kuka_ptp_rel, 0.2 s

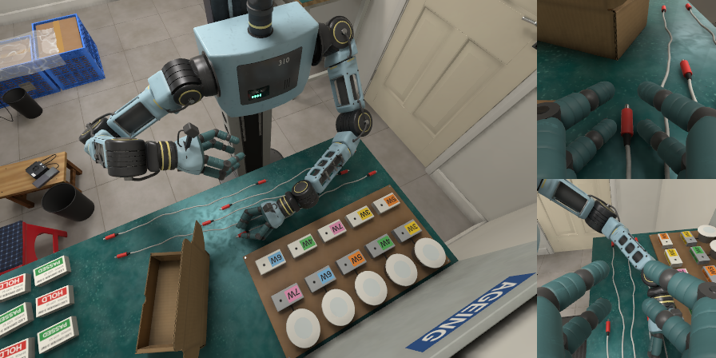R joints -13 65 40 131 137 -79 47, 326 -198 320, 9 91 -39, 99 -11 -2, 27, tips 19 -21 131, 19 22 131, -19 22 131, -19 -21 131. L joints 47 7 -76 76 99 -29 32, 422 -232 36, 1 -94 -35, -100 -1 0, 17, tips 19 16 131, 19 -17 131, -19 -16 131, -19 17 131. Torso joints 648. Base. Camera 654 -277 816, -41 22 -88, 44 90 2

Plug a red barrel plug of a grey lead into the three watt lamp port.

R: GRIP(27.6)
L: PTP_REL {A1 -0.61, A2 -0.42, A3 0.38, A4 -0.94, A5 0.46, A6 -0.23, A7 -1.37}
L: GRIP(9.5)
L: SET_thumb({thumb_x 0.0, thumb_y -2.7, thumb_z 0.0})
L: SET_index({index_x 0.0, index_y 2.1, index_z -0.1})
L: SET_middle({middle_x 0.0, middle_y 2.8, middle_z -0.1})
L: SET_ring({ring_x 0.0, ring_y -2.1, ring_z -0.1})
